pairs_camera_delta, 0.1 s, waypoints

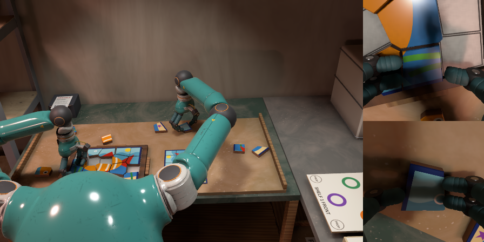R 18 29 1554, 3 83 56, -80 35 -48, 40, tips 0 -29 130, 12 28 130, -12 29 130. L -390 180 1322, 5 84 54, -34 52 -78, 45, tips 0 32 130, 12 -30 131, -12 -30 131. Base. Camera 900, -4 -84 -55

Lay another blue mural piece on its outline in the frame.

R: position x=+0 y=+0 z=+0 grip=-14 thumb thumb_x=+0 thumb_y=+12 thumb_z=-5 index index_x=+0 index_y=-8 index_z=-3 middle middle_x=+0 middle_y=-9 middle_z=-3 | L: position x=+0 y=-2 z=-1 rotation rx=+0.1 ry=+0.4 rz=+0.2 grip=+1 thumb thumb_x=+0 thumb_y=+0 thumb_z=+0 index index_x=+0 index_y=+0 index_z=+0 middle middle_x=+0 middle_y=+0 middle_z=+0 | base forward=+0 left=+0 turn_left=+0.0
